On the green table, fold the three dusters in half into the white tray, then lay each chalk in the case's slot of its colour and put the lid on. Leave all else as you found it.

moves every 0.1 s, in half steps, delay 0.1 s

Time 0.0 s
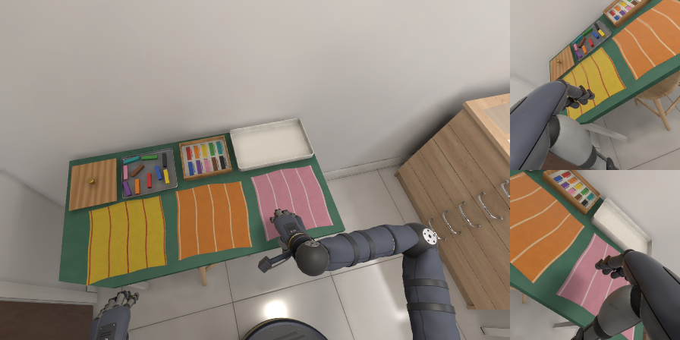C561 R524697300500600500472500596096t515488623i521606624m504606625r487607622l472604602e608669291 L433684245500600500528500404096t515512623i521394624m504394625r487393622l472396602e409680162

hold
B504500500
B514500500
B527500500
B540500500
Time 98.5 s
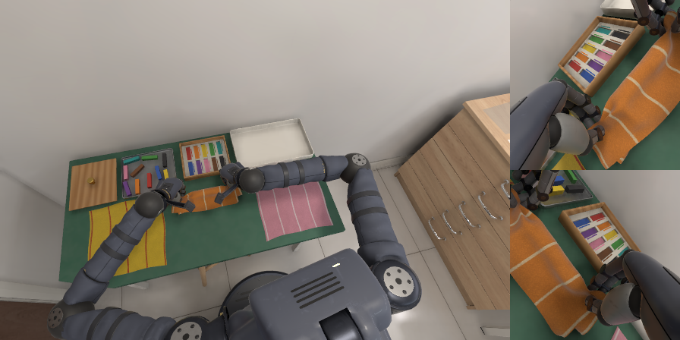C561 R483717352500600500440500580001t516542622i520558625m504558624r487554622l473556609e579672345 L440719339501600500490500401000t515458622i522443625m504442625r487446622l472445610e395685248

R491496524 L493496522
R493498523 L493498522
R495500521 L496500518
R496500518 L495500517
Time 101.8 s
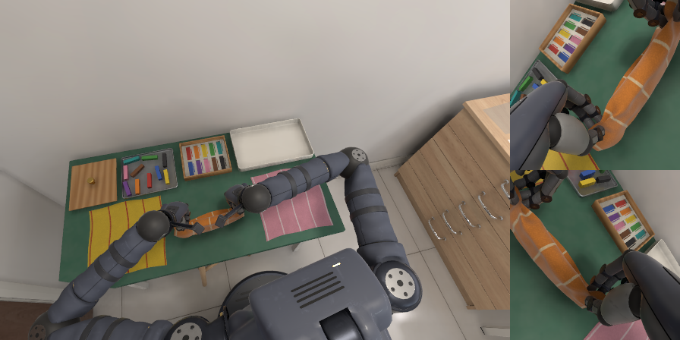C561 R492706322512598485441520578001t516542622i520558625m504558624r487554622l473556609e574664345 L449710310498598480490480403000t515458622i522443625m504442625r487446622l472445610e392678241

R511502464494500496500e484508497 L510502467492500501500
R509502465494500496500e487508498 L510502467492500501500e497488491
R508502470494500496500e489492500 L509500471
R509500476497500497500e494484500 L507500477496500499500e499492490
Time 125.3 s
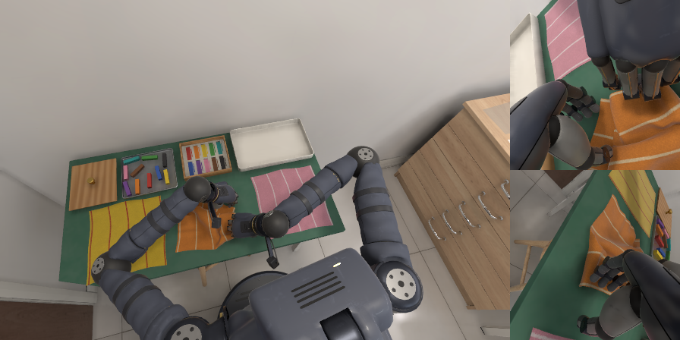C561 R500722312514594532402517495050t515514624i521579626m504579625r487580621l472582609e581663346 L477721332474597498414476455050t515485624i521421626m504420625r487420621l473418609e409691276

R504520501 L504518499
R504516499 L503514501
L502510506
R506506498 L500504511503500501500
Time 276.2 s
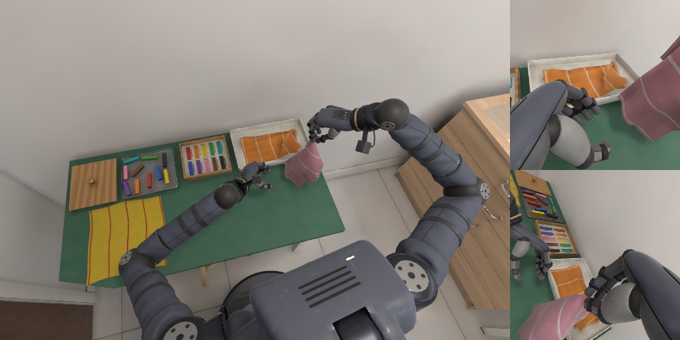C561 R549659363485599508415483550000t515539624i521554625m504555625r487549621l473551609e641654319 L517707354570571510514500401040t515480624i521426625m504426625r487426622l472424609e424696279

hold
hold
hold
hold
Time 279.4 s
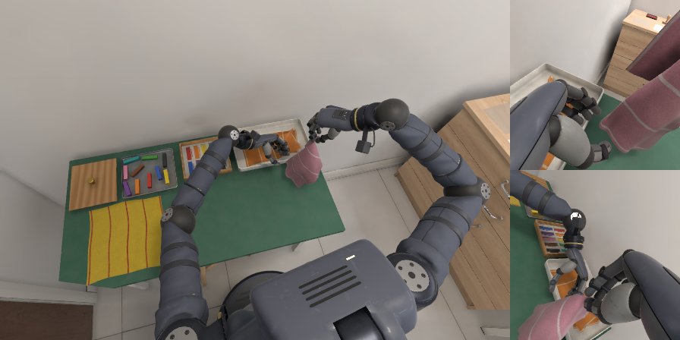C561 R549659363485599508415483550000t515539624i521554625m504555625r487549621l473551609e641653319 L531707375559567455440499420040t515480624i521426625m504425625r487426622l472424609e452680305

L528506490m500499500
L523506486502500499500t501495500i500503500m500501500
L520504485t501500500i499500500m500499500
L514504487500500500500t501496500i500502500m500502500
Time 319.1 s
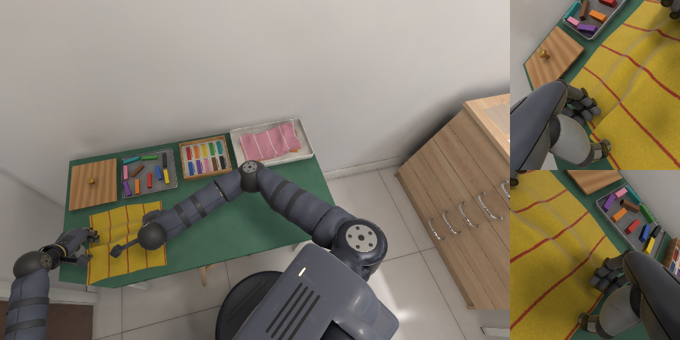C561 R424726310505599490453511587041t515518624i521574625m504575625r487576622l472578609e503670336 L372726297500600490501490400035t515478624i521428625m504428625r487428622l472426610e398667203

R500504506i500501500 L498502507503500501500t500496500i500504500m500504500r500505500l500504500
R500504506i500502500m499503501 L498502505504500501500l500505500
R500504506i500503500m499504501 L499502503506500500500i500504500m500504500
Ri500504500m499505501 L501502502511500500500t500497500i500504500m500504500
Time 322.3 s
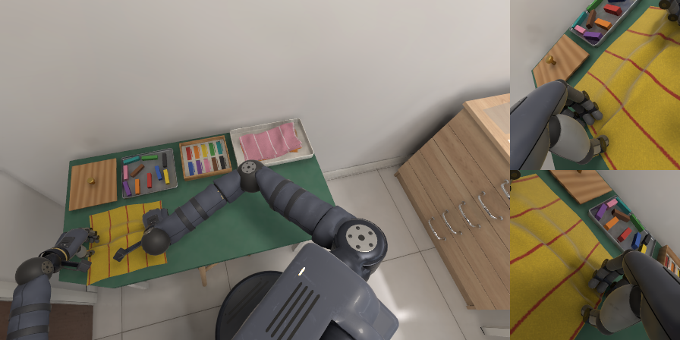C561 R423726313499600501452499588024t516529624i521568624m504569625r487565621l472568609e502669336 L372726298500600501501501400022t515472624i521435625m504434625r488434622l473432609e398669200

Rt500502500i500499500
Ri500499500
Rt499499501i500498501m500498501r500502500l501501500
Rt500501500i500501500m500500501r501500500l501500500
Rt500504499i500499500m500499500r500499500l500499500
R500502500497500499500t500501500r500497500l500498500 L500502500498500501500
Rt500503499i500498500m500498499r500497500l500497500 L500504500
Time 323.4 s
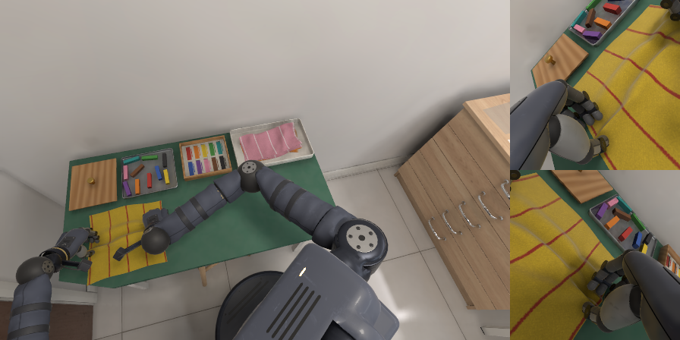C561 R423727313500600500452500588018t516533623i521565625m504566625r488561621l473563609e502669336 L372727298499600500501500400022t515472624i521435625m504435625r487437622l472435609e398669201

R503504490m500499500 L502506493497500499500t500496499r500502500
R503504490i500499500r500499500 L502506493i500503499m500502500r500502500l500501500
R503504490l500499500 L504506492t501497499l500501500
R503504490m500497500 L503506490
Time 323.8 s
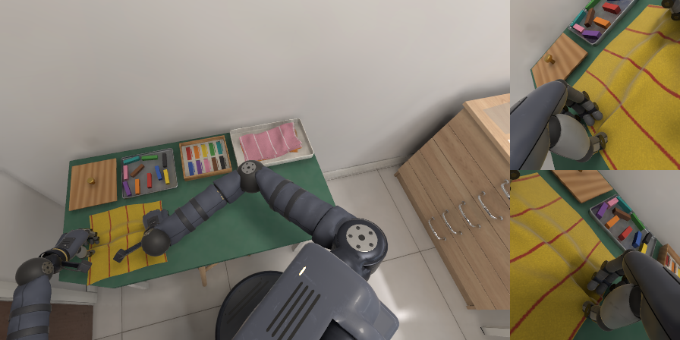C561 R423727312500600500452500588017t516534624i521565625m504567625r488561621l473563609e502669336 L373727297500600500501500400016t515467623i521436625m504436625r488441622l472438609e398669200

R502504489497500499500 L503504490
R502504487 L503504490
R502506487 L500506489
R504506488 L501506491
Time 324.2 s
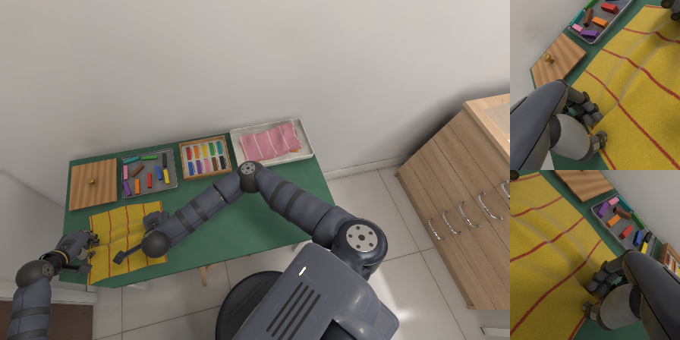C561 R424726311500600500453500588017t516534624i521564625m504567626r488560621l472562609e502669335 L373727296500600500501500400014t516466623i521438625m504435625r488441622l472439609e398669198

R504506488 L501506491
R502506489i500499500 L501506491
R502506489 L501506491t499499502i500502501m500501500r500505500l500505500
R502506489t500501500 L502506493
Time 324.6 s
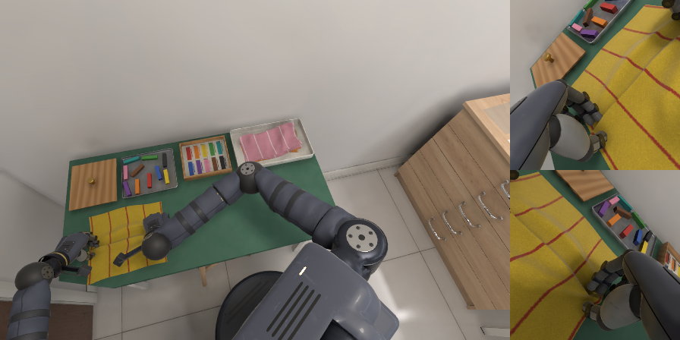C561 R424726309500600500453500588017t516534624i521564625m504567626r488560621l472562609e501670335 L373727295500600500501500400014t516466623i521438625m504435625r488442622l472439609e399669197

Lt500498501i500503501m500501500r500505500l500506500
Rm500496499r500499500 L501506496t500494500i500506500r500505500l500506500
Rl500499500 Lt500494500i500507500r500505500l500506500
Lt500494500i500505499r500506500l501505500
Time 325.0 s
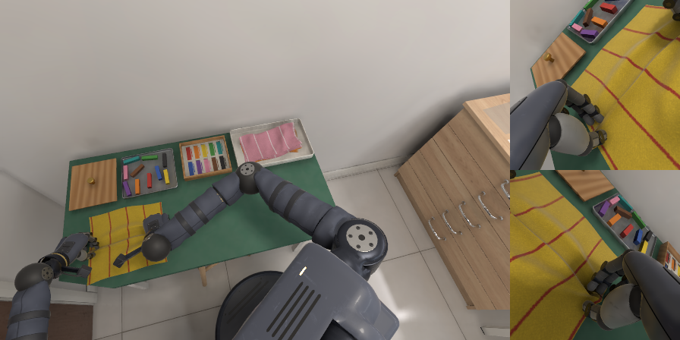C561 R424727309500600500452500588016t516535624i521564625m504567625r488560621l472562609e501670335 L373726294500600500501500400010t515462625i521440627m504435626r487448622l472447610e399669197

Lt500494500i500503499
Lt500494500
Li500502499
Lt500496498i500507498m500502500r500493500l500494500
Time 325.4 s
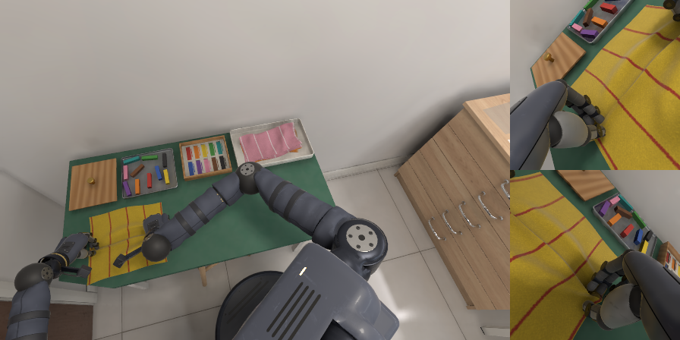C561 R424727309500600500452500588016t516535624i521564625m504567625r488560621l472561609e501670335 L373726294500600500501500400004t515457626i521440627m504435626r487453622l473451610e399669197

Lt500494498i500510498m500504500r500495500l500496500
Lm500504499
hold
Lt501493498i499509498m500502500r500501500l500501500
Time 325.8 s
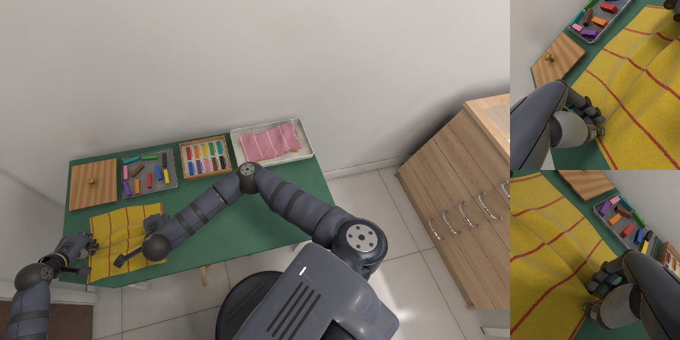C561 R424727309500600500452500588015t516535624i521564625m504567625r488560621l472561609e501670335 L373726294500600500501500400000t515456625i521443627m504439625r487448622l473447610e399669197

hold
hold
Lt501492498i500509498m500501500r500502500l500501500
R501504496t500501500i500499500
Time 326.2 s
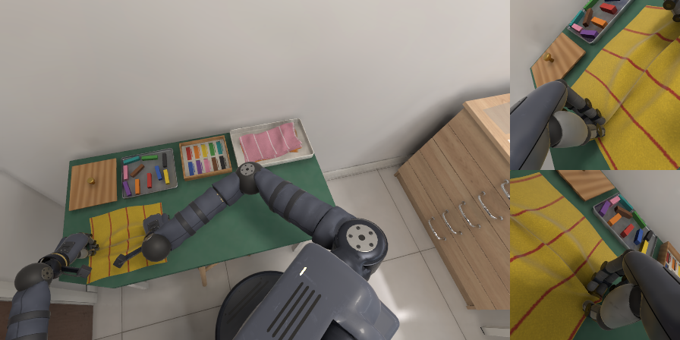C561 R424727309500600500452500588015t516535623i521564625m504567625r488560621l472561609e501670335 L374726294500600500501500400000t515457625i521444627m504441625r487449622l473448610e399669197

R499502498t500506498i500496499m500495499 L499504498500500500500t501494499i499507498m500502500r500499500l500499500
R499498503500500500500t501510497i500494499m501494499 L500500500t500500499i499502499m500502500r500495500l500496500
R499496503r500499500 Lt500504499i499498499m500502500r500493500l500496499
Rt500506498i500496499m500497499l500499500 L500500500t501505498i500497499l500495500
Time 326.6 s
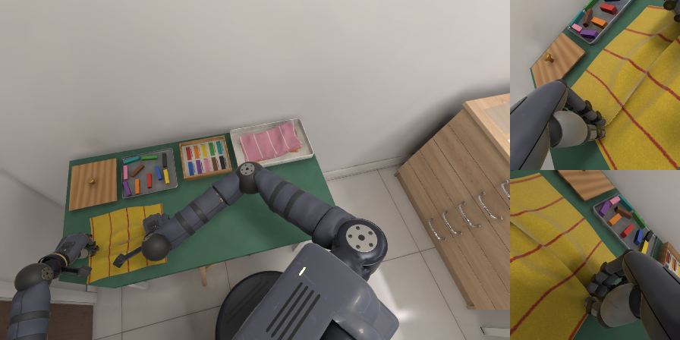C561 R424726309500600500452500588004t516542621i521559624m504562624r488560621l472561609e501670335 L374726294500600500501500400000t514459626i521446627m504442625r487447622l473446609e399669196

Ri500497499m500497500r500498500l500498500 Li500494499m500501500l500496500
Rt500503499 Li500494498
Rt500504499 Li500498499
Ri500497499m500498499r500499500l500499500 L500498500i500501500
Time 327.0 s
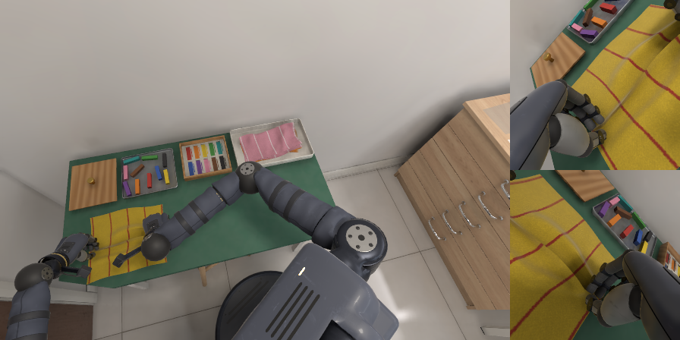C561 R424726309500600500452500588000t516543621i521558624m504560625r488558621l472560609e501669335 L374726294500600500501500400005t515463624i521441625m504444625r487444622l473441609e399669196

Ri500496499r500499500l500499500
Rm500498499l500499500 Li500502500
Rt500504499r500499500l500499500 Li500501500
hold
Rm500498500r500499500 Lt500500501
Rt500505499i499495499l500499500
Rt500505498m500497499 Lt500503500i500496500m500496500r500496500l500496500
Ri500494498r500499500 L503500501504500501500
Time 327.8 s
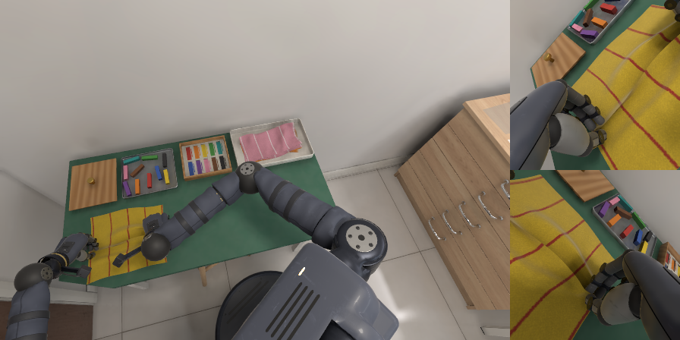C561 R424726309500600500452500588000t516544622i521559625m504559625r488556621l472558609e501669335 L374726294500600500501500400005t515463625i521443625m504444625r487444622l473441609e399669196

R500498500t500506498m500497499r500498500l500499500 L504498501508500499500i500497500m500497500
R500496500i500494498 L503498501t500506500i500495500m500495500r500495500l500495500
R500496500 L499498503500500500500t500504500i500497500m500497500r500496500l500497500
R500496500m500497499 L498500505t500507500i500493500m500493500r500493500l500493500
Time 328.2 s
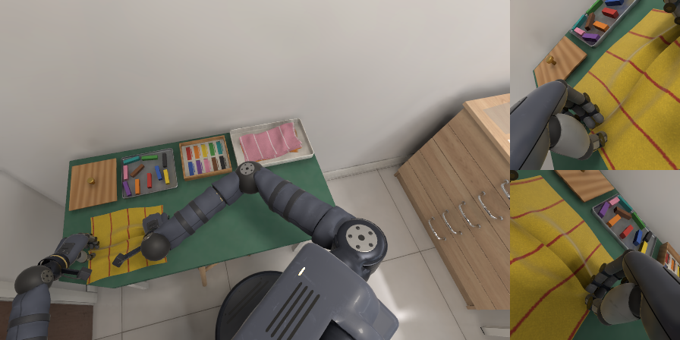C561 R424726309500600500452500588000t517544622i521558625m504558624r488554621l472557609e501669335 L374726294500600503501503400013t515467624i521439625m504439625r487439622l473437609e399669195

R501496502 L498502505t500503500i500497500m500497500r500497500l500497500
R500496500t500507497l500499500 Lt500505500i500495500m500495500r500495500l500495500
L499502503
R502498499
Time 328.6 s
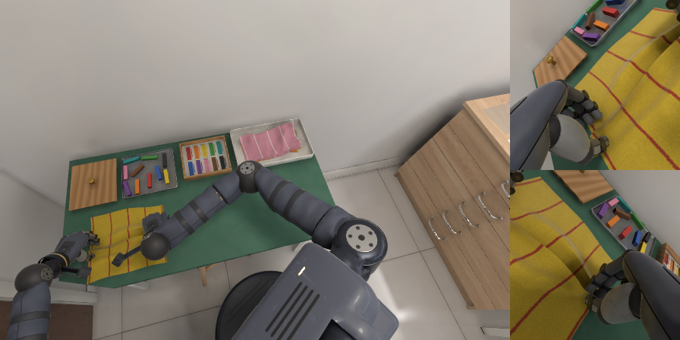C561 R424725309500600500452500588000t517544622i521558625m504557624r488554621l472556609e501669335 L374726295500600503501503400024t515473624i521433625m504433625r487433622l472431609e399669196

L499502503496500501500m500499500
L500504500
L500504500496500499500
L500504500
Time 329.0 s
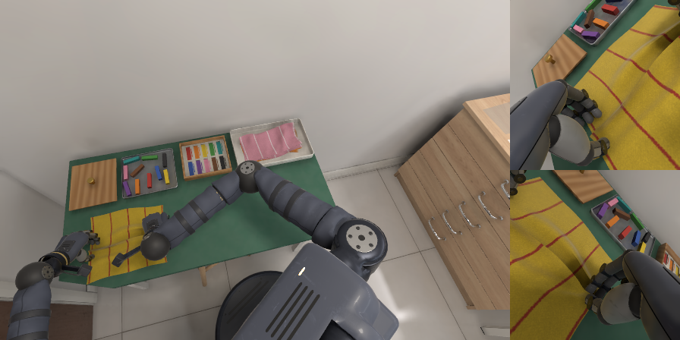C561 R424725309500600500452500588000t517544622i521558625m504557624r488554621l472555609e501669335 L373727296500600501501501400029t515475624i521431625m504431625r487430622l472429609e399670197

hold
hold
L501506497t500499500r500505500l500505500
Lt500496500i500501500
L502506495m500501500
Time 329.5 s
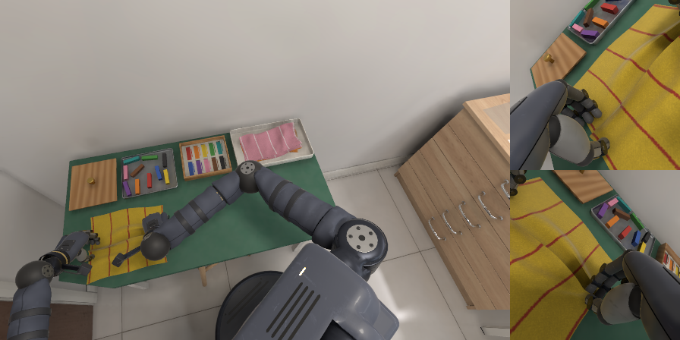C561 R424725309500600500452500588000t517544622i521558625m504557624r488554621l472555609e501669335 L373727296500600500501500400029t515475624i521431625m504431625r487431622l472430609e399669198

L502506493r500502500
L502506493t501497499i500502500m500502500r500502500l500501500
L504506492t501497499l500502500
L504506492m500503500
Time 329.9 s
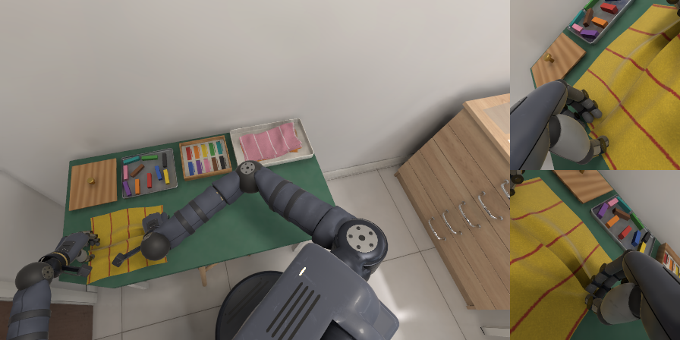C561 R424725309500600500452500588000t517544622i521558625m504557624r488554621l472555609e501669335 L373727295500600500501500400026t515472624i521432625m504430625r487436622l472434609e399669197

L503506490
L503506490
L503506490
L503506490t500501501i500502500m500501500r500504500l500504500
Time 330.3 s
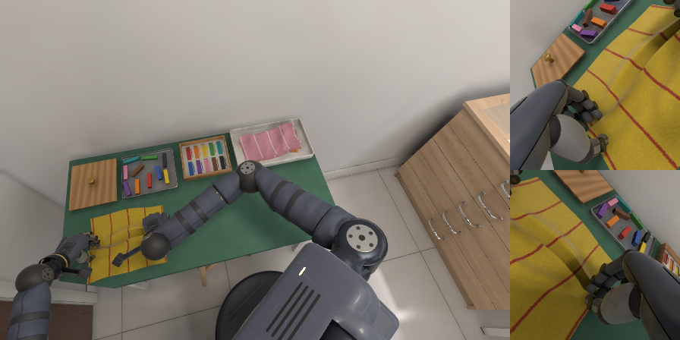C561 R424725309500600500452500588000t517544622i521558625m504557624r488554621l472555609e501669335 L374727294500600501501501400023t515470623i521433625m504430626r487437622l472435609e399669196

L503506490t500499501i500504500r500506500l500505500
L503506490t500498501i500504500l500505500
L503506490t500497500i500504500
Lt500496500i500505500m501502499
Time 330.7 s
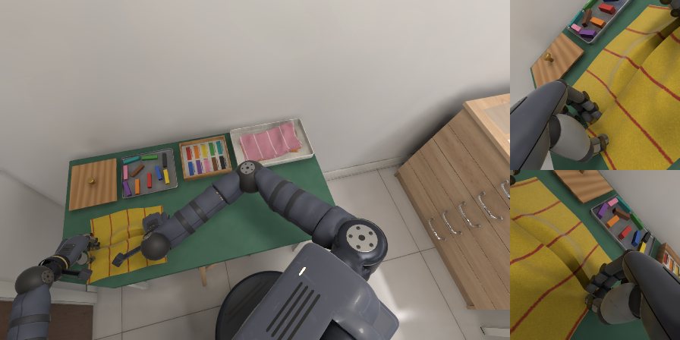C561 R424725309500600500452500588000t517544622i521558625m504557624r488554621l472555609e501669335 L374727293500600501501501400022t515469624i521436625m503429626r487442622l472440609e399669194

Lt500496500i500505500
Lt500496500i500505500m500501500
Lt500499500i500501500r500498500l500497500
Lt500496499i500504499m500502500r500499500l500498500
